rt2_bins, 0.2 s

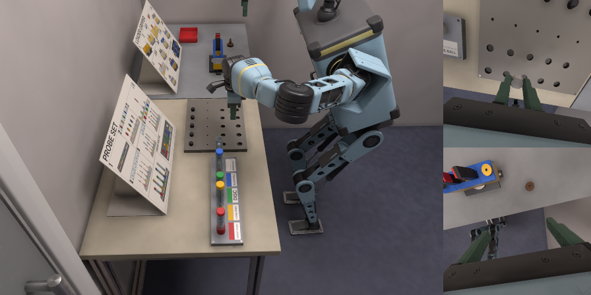R 380 -440 218, 0 0 -100, 0 -100 0, 110. L 457 202 86, 0 -1 -100, 0 -100 1, 24. Base. Camera 516 1237 935, -1 -71 -70, -100 2 0

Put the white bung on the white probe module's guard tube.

0 128 128 128 128 128 128 0 138 162 146 128 128 128 255 128 128 128
